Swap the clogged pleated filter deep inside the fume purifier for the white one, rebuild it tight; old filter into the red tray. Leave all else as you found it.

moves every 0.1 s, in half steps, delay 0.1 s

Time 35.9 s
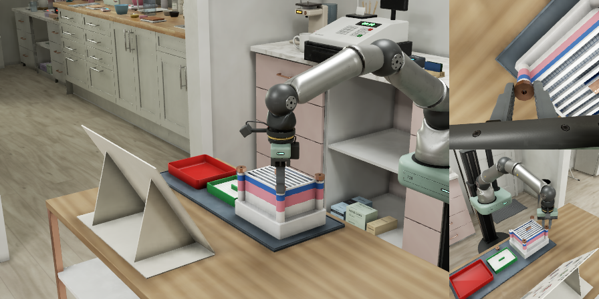C519 R532661625500600500497500600026e603590679

R500500500500390500500
R500500500500390500500
R500500500500390500500
R499500502500388500500
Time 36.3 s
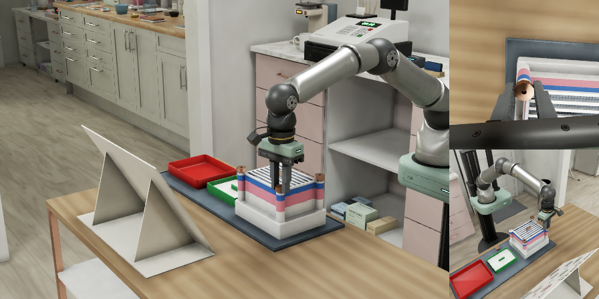C519 R532661625499600500424500564025e601589683

R499500502500388500500
R499500502500390500500
R499500502500390500500
R499500502500388500500
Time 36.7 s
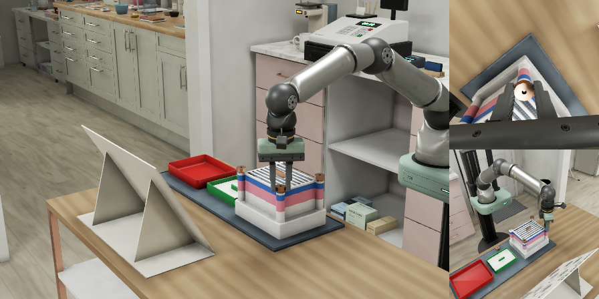C519 R532661625500600500401500485025e598590686

R499500502500390500500
R499500502500390500500
R499500502500388500500
R499500502500390500500
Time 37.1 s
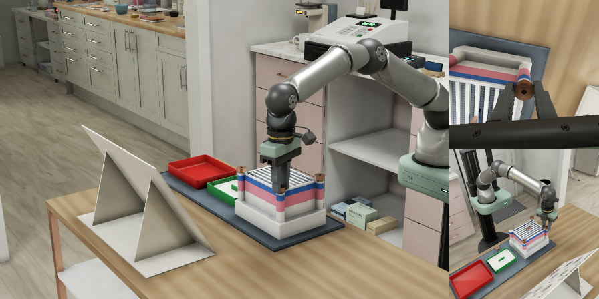C519 R532661625500600500445500416025e595591689

R499500502500390500500
R499498502500388500500
R500496500500396500500
R500496500500436500500
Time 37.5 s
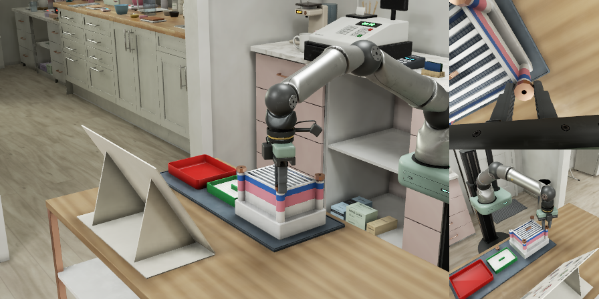C519 R532661625500600500526500403025e592592692

hold
hold
R500496500500500500500
R500496500500508500510
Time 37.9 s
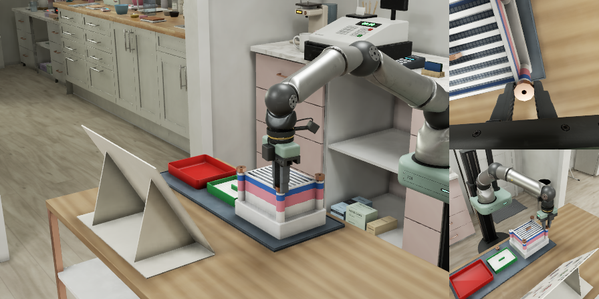C519 R532661625500600500543500410025e591593693

R500498500500548500508
R500500500500592500500
R501504498500610500500
R500504500500614500500
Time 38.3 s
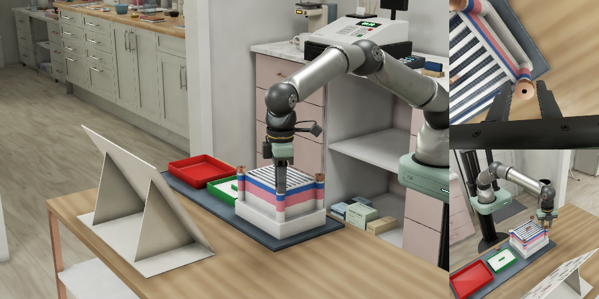C519 R532661625500600500498500400033e593592692

R502502501501614498500
R502500501501614498500
R500500500500614500500
R500500500502614501500
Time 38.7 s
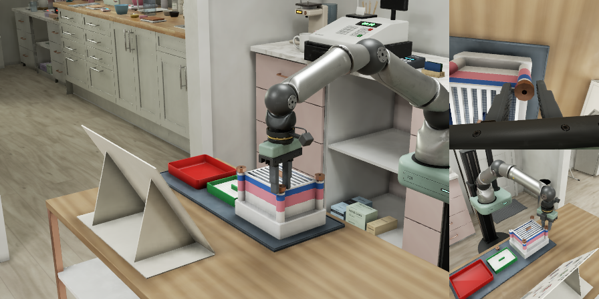C519 R532661625500600500422500437033e595591689

R500500500502614501500
R500500500500612500500
R500500500500614500500
R500500500500614500500
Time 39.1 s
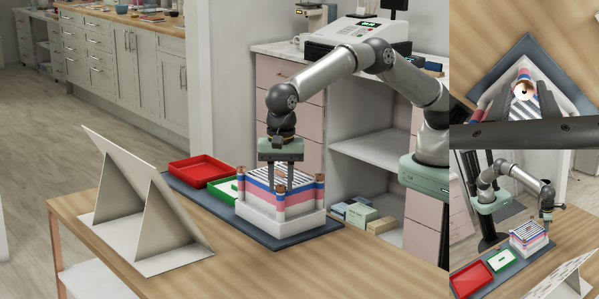C519 R532661626500600500402500518033e599589685

R500500500500614500500
R500500500500614500500
R500500500500614500500
R500500500500614500500
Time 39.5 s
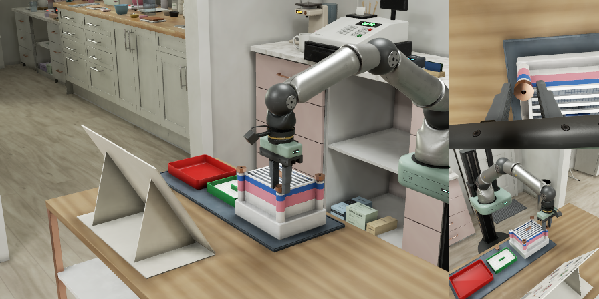C519 R532661625500600500451500587033e601589682

R500500500500614500500
R500502500500614500500
R500500500500612500500
R500500500500614500500
